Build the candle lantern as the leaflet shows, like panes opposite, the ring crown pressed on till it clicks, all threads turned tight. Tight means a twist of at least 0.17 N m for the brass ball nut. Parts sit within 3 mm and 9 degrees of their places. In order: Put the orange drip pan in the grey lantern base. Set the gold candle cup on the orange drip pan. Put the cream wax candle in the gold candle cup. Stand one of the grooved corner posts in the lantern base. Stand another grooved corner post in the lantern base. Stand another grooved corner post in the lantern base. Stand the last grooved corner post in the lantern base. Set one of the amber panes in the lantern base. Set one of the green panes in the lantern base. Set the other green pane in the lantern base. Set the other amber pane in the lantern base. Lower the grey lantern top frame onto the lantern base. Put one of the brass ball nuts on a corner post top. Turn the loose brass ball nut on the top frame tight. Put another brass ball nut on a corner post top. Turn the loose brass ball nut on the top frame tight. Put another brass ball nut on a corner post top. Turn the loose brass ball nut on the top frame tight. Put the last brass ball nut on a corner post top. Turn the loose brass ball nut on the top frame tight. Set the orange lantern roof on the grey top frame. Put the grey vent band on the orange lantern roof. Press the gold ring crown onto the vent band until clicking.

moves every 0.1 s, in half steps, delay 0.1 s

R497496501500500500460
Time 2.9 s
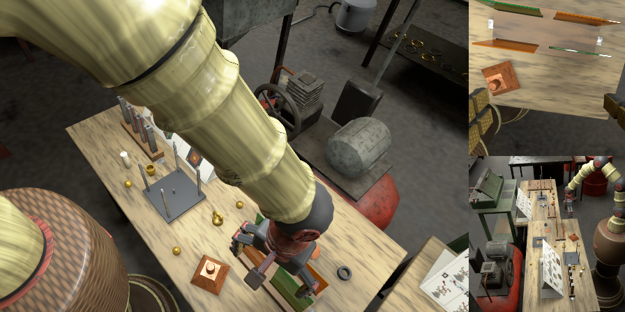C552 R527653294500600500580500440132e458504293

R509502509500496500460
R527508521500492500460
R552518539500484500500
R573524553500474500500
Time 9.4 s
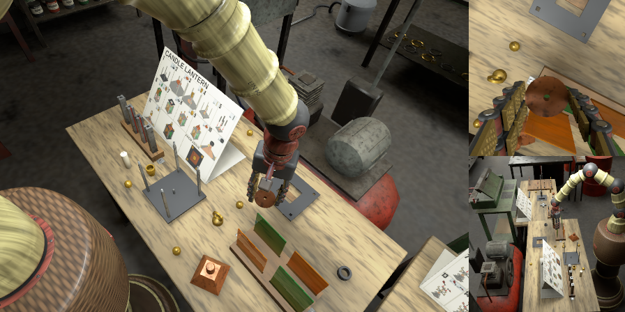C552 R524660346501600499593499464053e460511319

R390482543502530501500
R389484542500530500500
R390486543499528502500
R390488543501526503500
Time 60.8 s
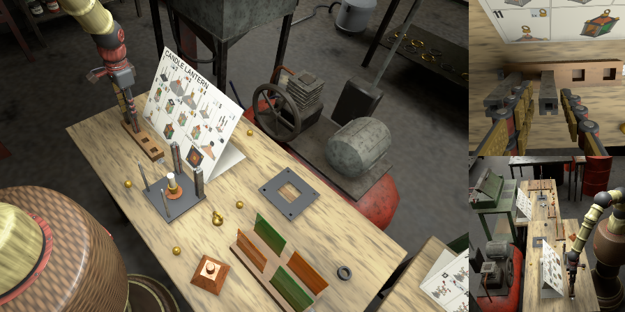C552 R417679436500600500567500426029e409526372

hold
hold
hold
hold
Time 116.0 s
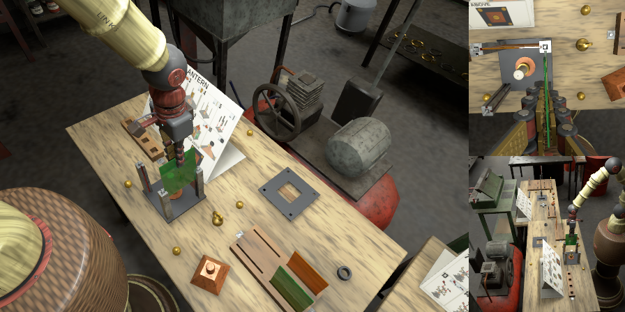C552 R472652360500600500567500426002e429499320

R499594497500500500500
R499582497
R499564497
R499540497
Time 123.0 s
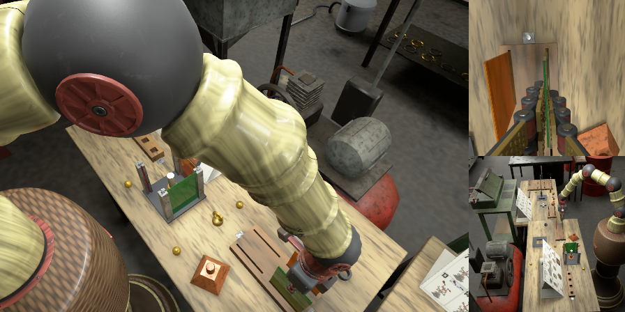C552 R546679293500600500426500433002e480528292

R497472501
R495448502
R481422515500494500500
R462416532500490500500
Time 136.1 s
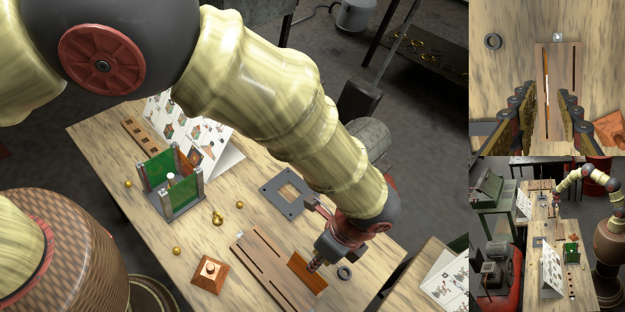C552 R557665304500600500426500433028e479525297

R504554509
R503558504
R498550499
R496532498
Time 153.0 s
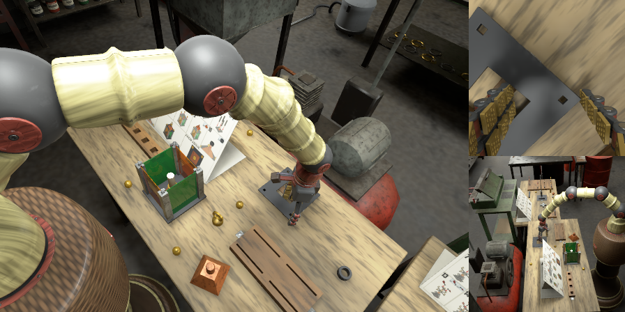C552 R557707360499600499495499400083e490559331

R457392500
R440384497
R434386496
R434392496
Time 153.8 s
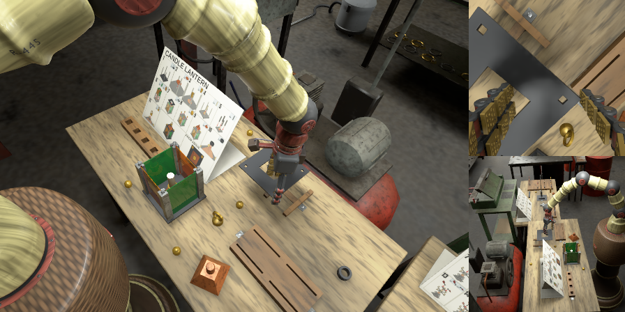C552 R535668359500600499495499400083e466521326

R429392496
R424398498
R418408497
R404426496
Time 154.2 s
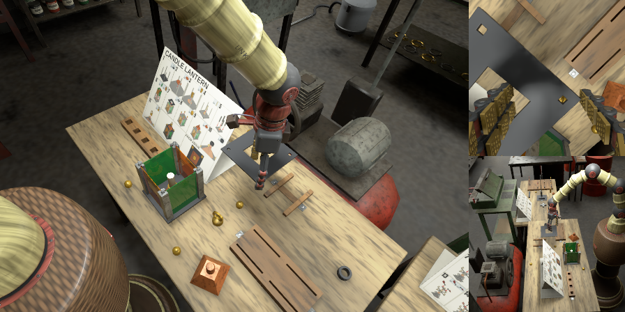C552 R520648358500600499495499400083e450506320

R394446495
R385472495503500499500
R382492495
R383518494
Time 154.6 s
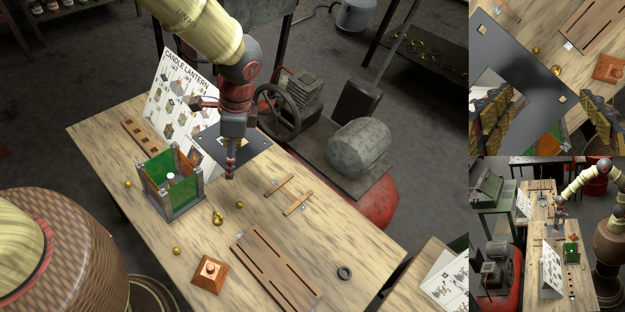C552 R499640357501600499495499400083e433497315

R389536495
R395550493
R398554495
R402556492
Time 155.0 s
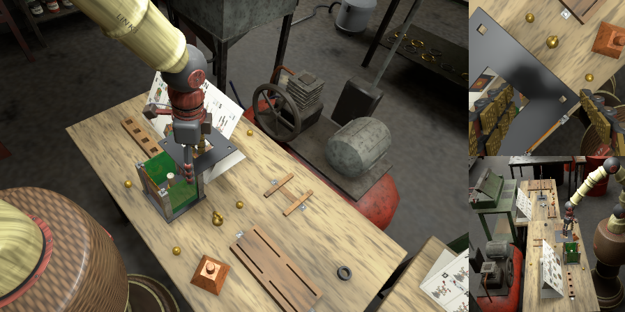C552 R477649356502600498495499400083e426497316

R409558492
R435552494
R465544497
R489524499
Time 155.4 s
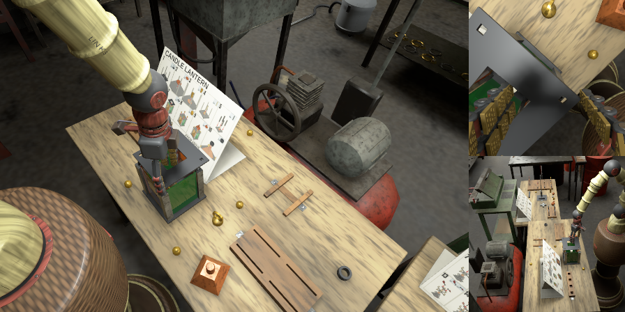C552 R461661355501600499495499400083e426501320

hold
hold
R497492496
hold
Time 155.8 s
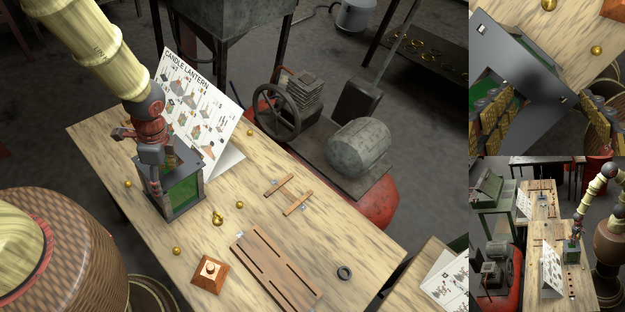C552 R461664355501600499495499400083e427502321

hold
R500494500504500500500
R498498499
R498502499503500499500
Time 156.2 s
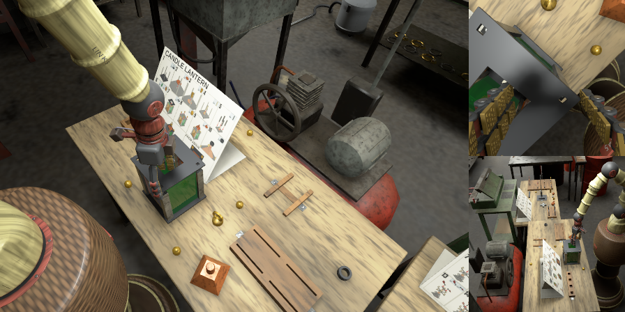C552 R461664356500600499495499400083e427502321

R498504499
R498504499
R499504497
R499492497
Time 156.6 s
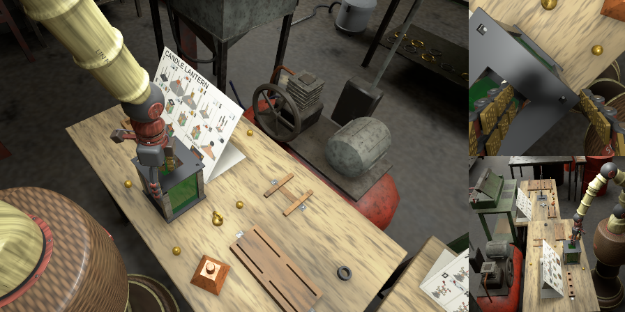C552 R460666356500600499495499400083e428503323

hold
hold
hold
hold
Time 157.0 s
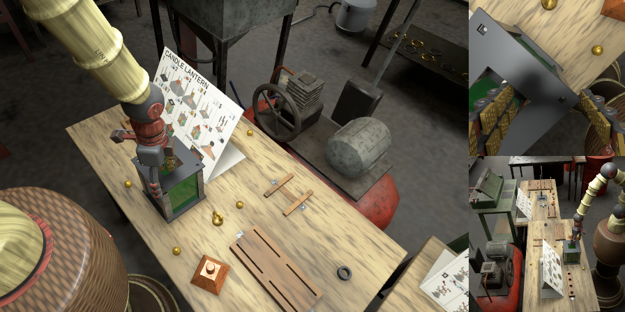C552 R460666356501600499495499400083e428503322

hold
hold
R499490497
R499490497505500498500
hold
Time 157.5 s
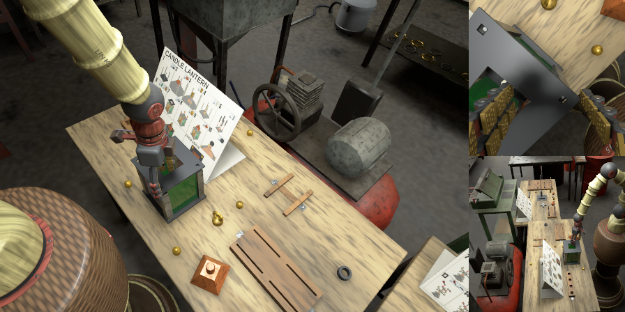C552 R460666356501600499495499400083e427503322

hold
hold
hold
R501494498
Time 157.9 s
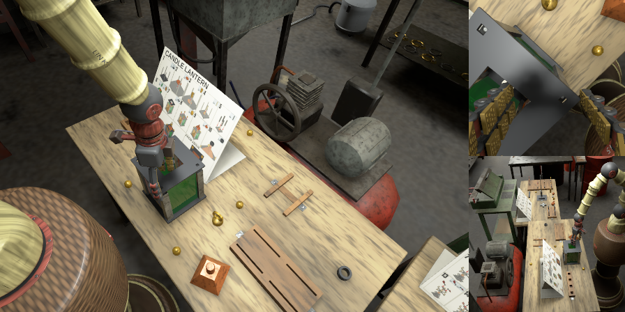C552 R460666355501600500495500400083e427503322

hold
hold
R499492497
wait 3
R501498498
R501502498502500501500
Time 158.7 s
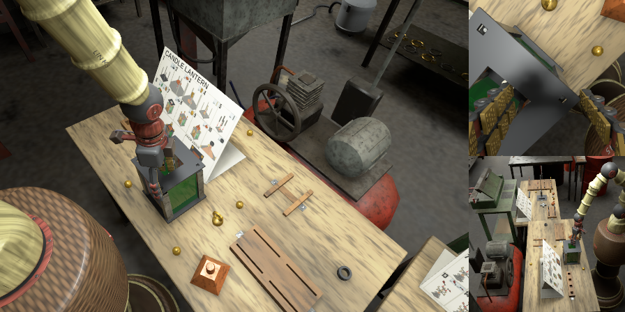C552 R461666355501600500495500400083e428503322

R499506497
R499504497
R499504497
R500504500
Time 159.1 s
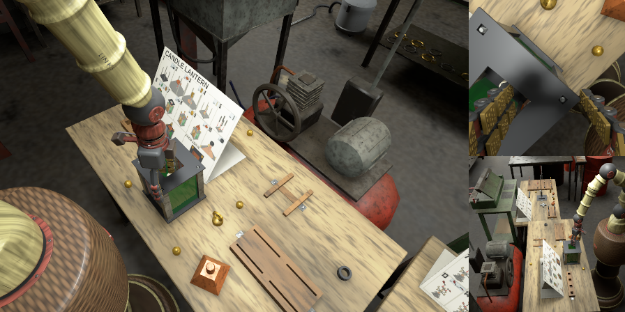C552 R461668355501600499495499400083e429504324

R500504500
R500504500
hold
R499492497503500499500
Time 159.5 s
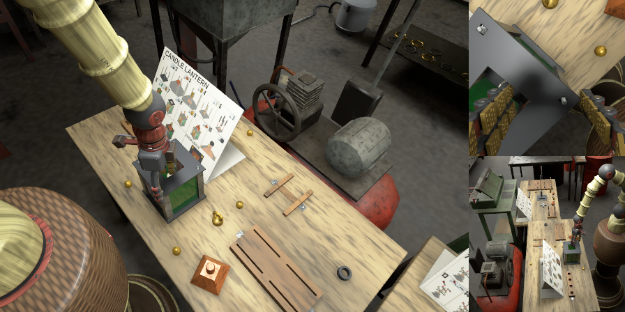C552 R461670355500600500495500400083e430505324

hold
hold
R501494498
hold
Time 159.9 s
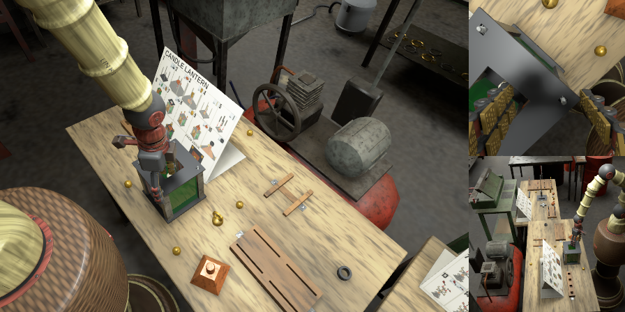C552 R461670355501600500495500400083e430505324

hold
R498498499498500499511
hold
R499498497
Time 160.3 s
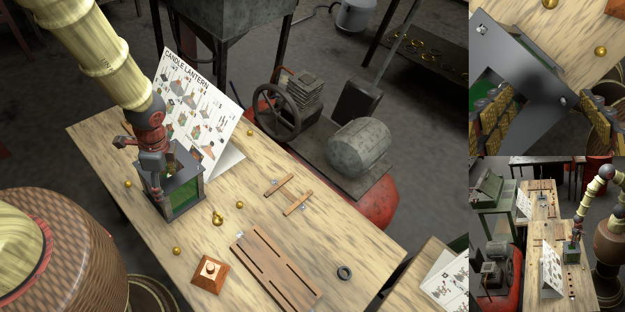C552 R461670355501600500496500400083e430505324

hold
hold
hold
hold
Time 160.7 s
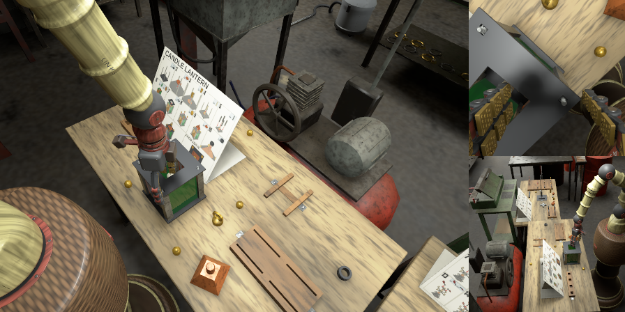C552 R461670355501600499495499400094e430505324

hold
hold
R498474499
R492454502500494500460
R473444517500470500460
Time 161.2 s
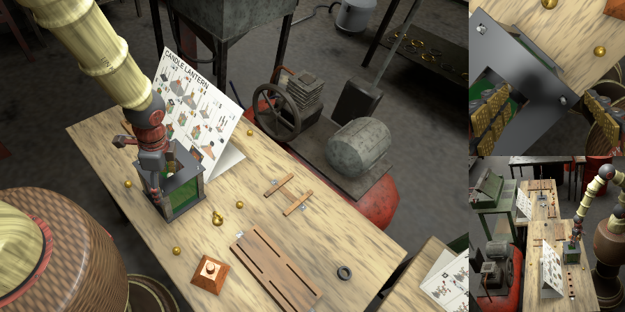C552 R461667356501600499496499400094e427502322

R447456526499444502460
R439474537499426502500
R439490537501418503500
R445498534501414503460
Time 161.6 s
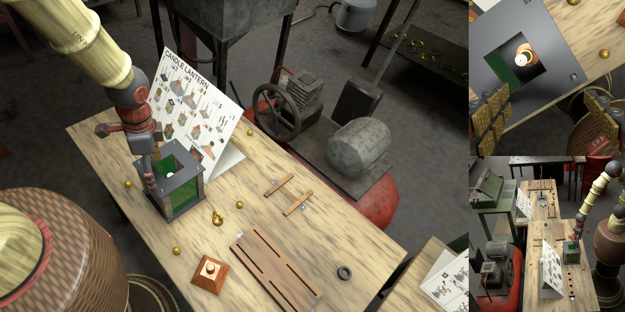C552 R451660361502600499535498406087e419499322

R450498530501412503460
R451498528501412503465
R451498528501412503500
R450498530501414503500
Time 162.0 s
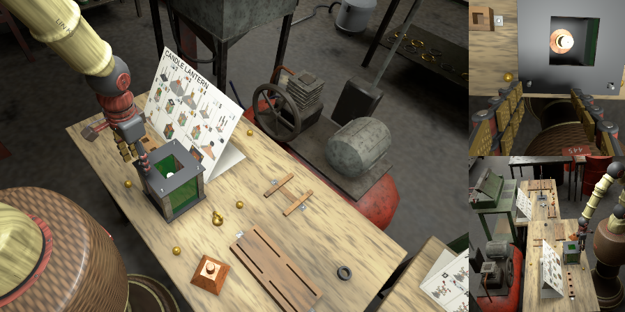C552 R440660368501600499582498443053e415499324

R449498532501414503500
R446500532501414503500
R443506533501416503500
R447530531501430503500
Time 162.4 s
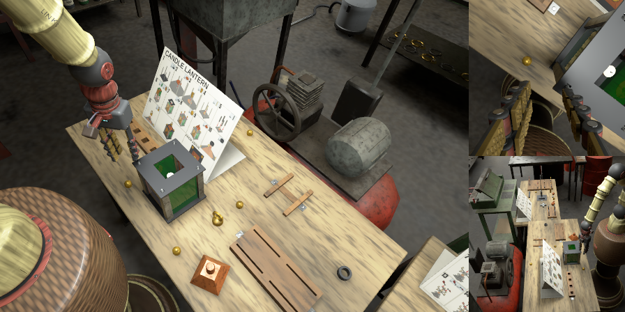C552 R429660375501600499600499501040e411500329

R454558525501450503500
R472586514501472503500
R488600505
R499604497
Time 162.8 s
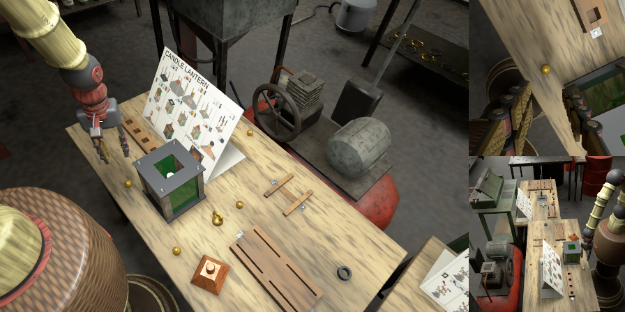C552 R421673380500600499595500532040e412510343

R503600495
R501580494
R501556494
R501528498
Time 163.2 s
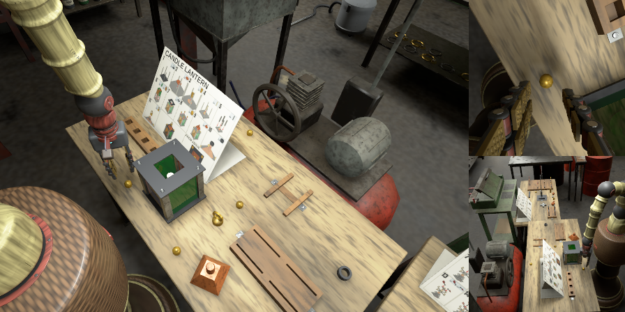C552 R421692381500600499595500532040e415523355

hold
R501498498
hold
hold
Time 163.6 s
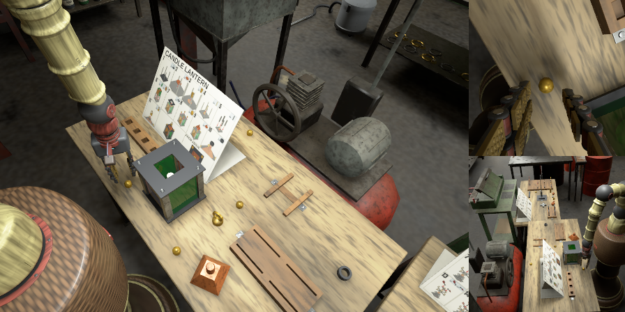C552 R421695380500600500595500532040e415524356

hold
R499514497
R500530496
R498546495
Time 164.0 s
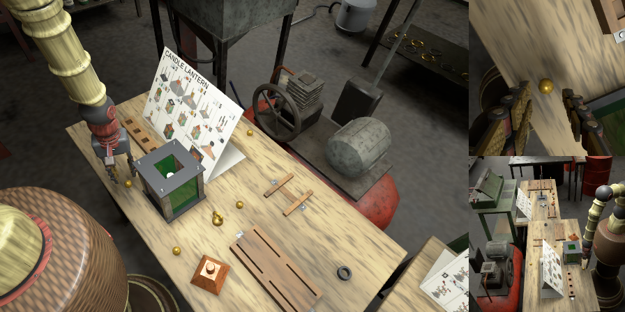C552 R421698380500600499595500532040e416527358

R499548497
R499542497
R500528496
R500514496
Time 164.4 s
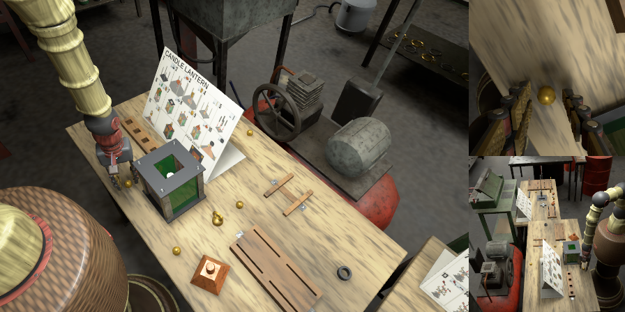C552 R421707380500600499595500531040e417535363

hold
hold
R501496498500498500479
hold
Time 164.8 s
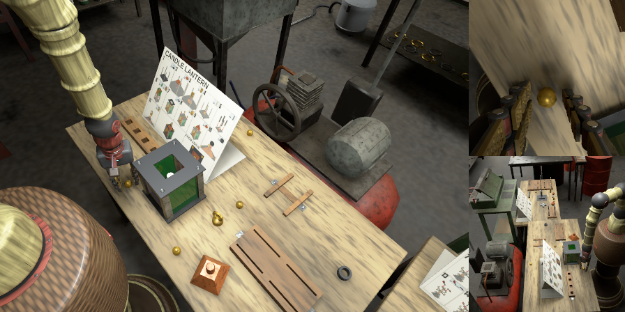C552 R421708380500600499595500532040e417535363

hold
R499498497
hold
hold
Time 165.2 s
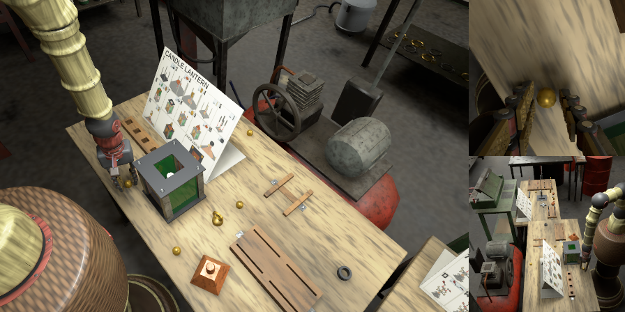C552 R421708380500600499595500532024e417536364

hold
hold
R501496498502500501494
hold
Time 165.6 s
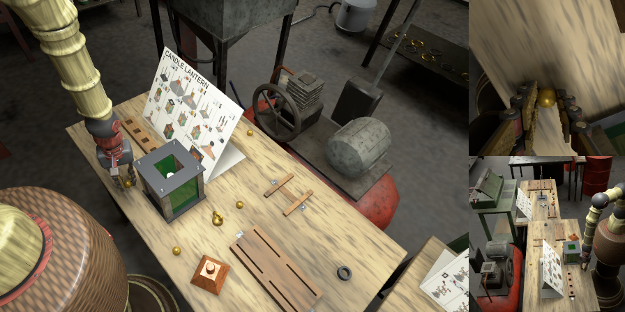C552 R421708380500600500595500532023e417536363

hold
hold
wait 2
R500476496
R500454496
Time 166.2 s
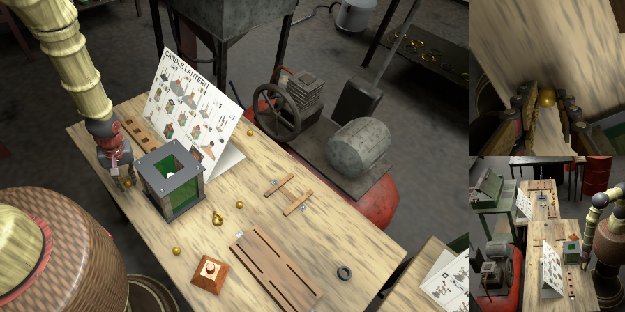C552 R421708380500600500595500532023e417535362

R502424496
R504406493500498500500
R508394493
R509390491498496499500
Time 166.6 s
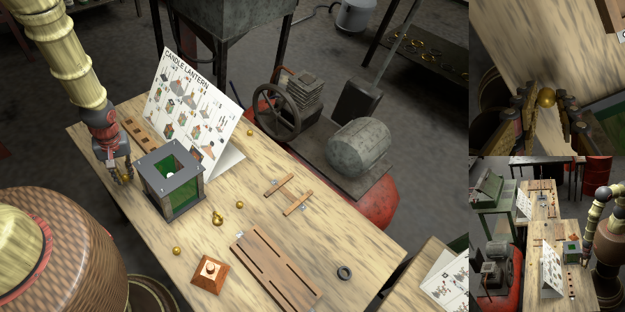C552 R422692380500600501594500533024e415519351

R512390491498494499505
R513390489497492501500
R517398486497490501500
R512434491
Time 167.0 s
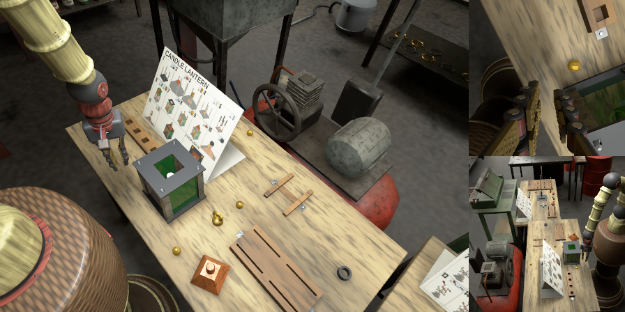C552 R424670378500600500593500537017e412504335

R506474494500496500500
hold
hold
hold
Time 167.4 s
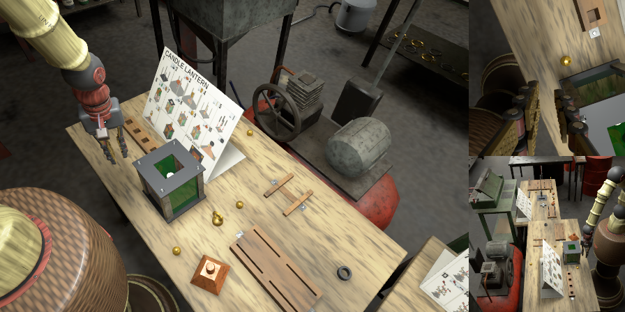C552 R425665377500600501592500540019e411502332

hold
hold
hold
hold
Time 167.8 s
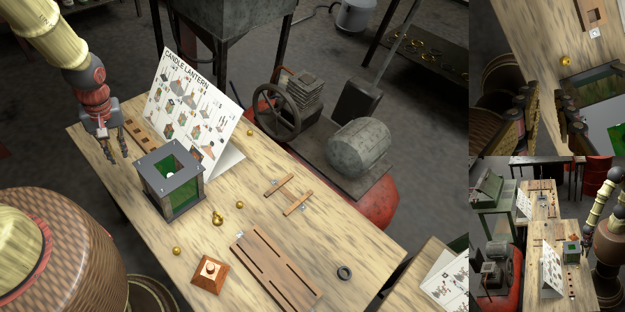C552 R425665377500600500592500540019e411502332

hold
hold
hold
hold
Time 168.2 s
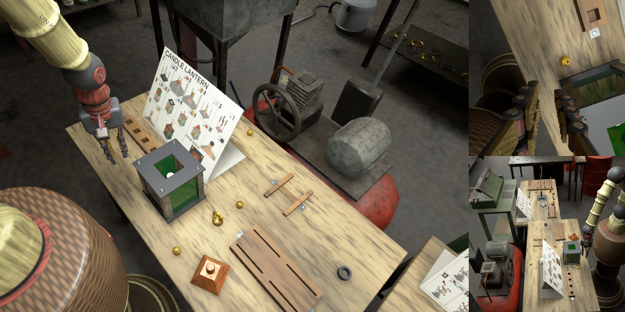C552 R425665377500600500592500540019e411502332

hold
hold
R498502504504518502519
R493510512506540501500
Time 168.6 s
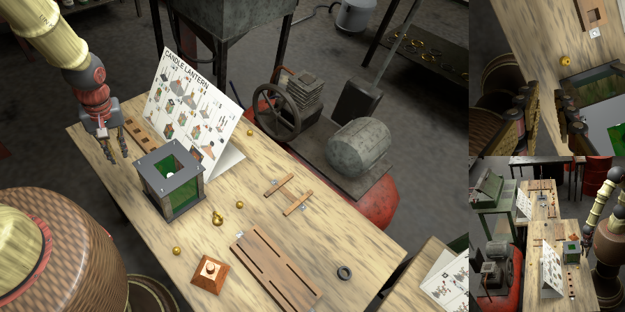C552 R425665378500600501593500536019e411502332

R492518519511564501500
R489522524513576500500
R491524520513574500500
R494522515512568499500
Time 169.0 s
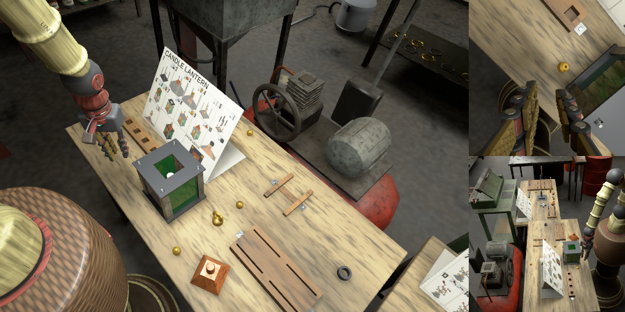C552 R423670382502600509599499489030e411505336

R498522512510562499500
R499520511509558496500
R498520508509554496500
R499518506509552496500
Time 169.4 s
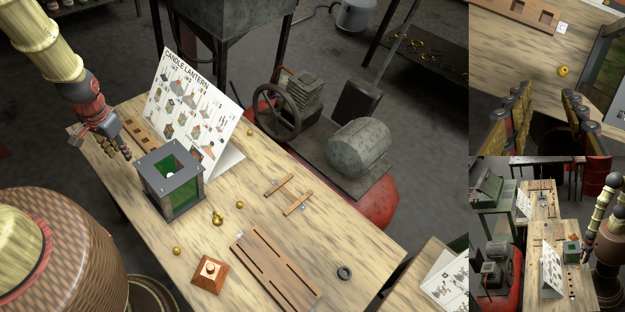C552 R423675385508599513587499450038e408510336

R501520503507556495500
R504526505508566493500
R507532504507574490500
R509536500508580489500
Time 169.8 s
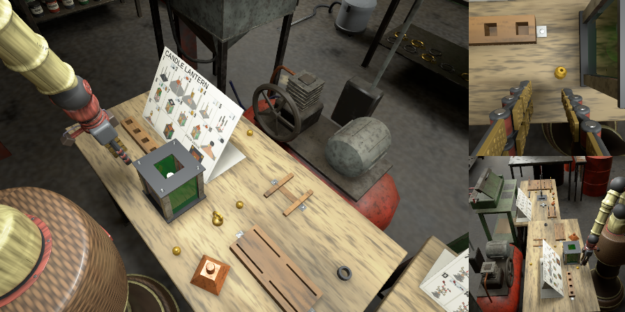C552 R423681387519598512557499418038e403523327

R512538499507580488500e485556519
R514544496506574489500e493544555
R519552494503560490500
R520554493501534494500
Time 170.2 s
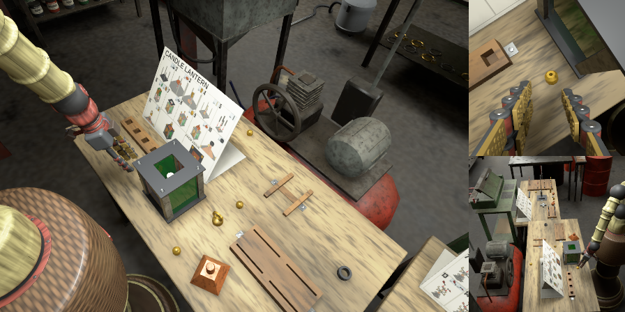C552 R426691387530595502510499401038e402534334

R517542489
R508522489
hold
hold
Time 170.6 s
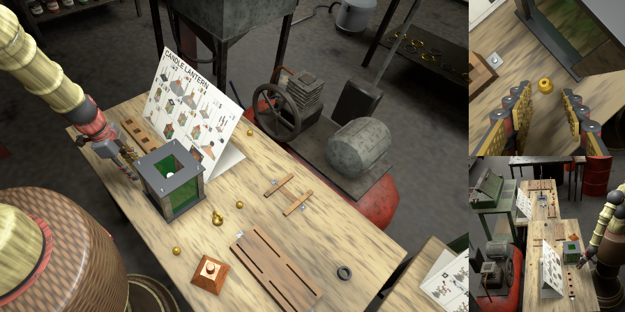C552 R428697386531595501505499400038e402539336

hold
R503500499
R510516499
R520532497
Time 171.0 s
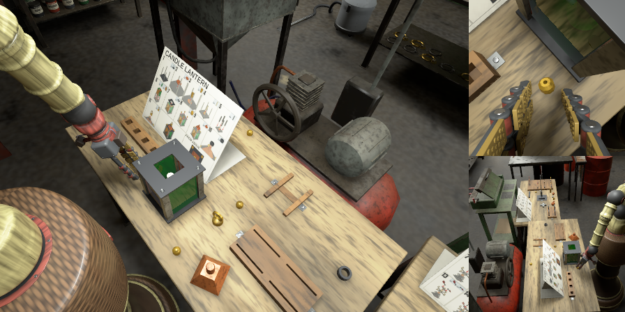C552 R429698386531595501505500400038e403540336

R520540497
R516536500
R511526497
R506516497
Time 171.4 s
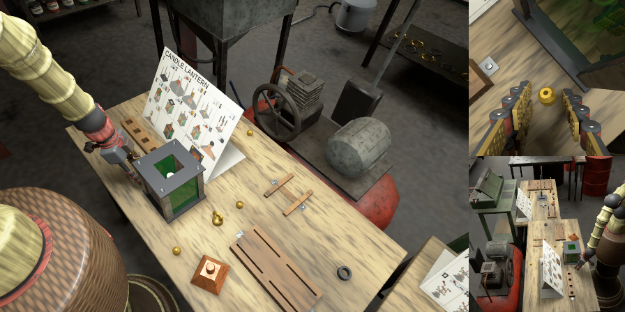C552 R432706386531595501505499400038e405546340

hold
hold
hold
R500498496502500501482
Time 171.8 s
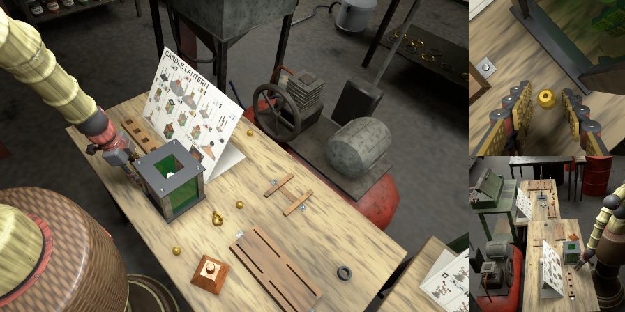C552 R433707386531595501505500400038e405546341

hold
hold
R501496498
Re506480565
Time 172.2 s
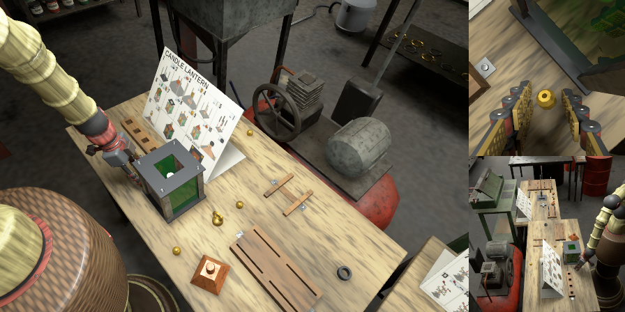C552 R433707386531595502505500400033e405546341

Re506480565
hold
hold
R501496498500500500492
Re506480565
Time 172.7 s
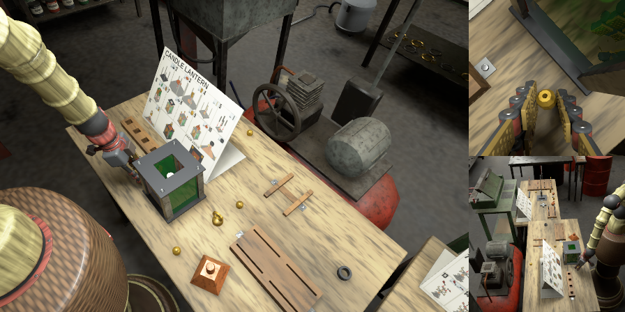C552 R433707386531595502505500400024e405546341

Re506480565
hold
hold
R499496497500500500504
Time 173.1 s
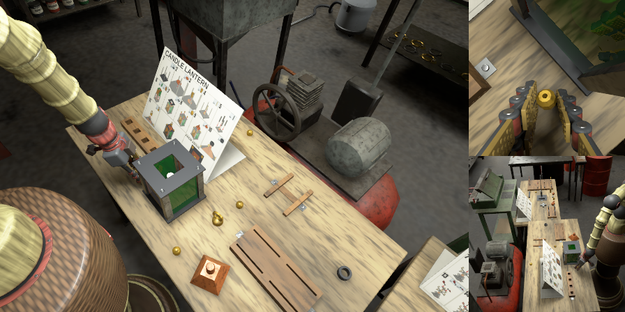C552 R433707386531595501505500400024e405546341

hold
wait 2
R494486503500500504500
R484476509501502512500
R475474516499502522500
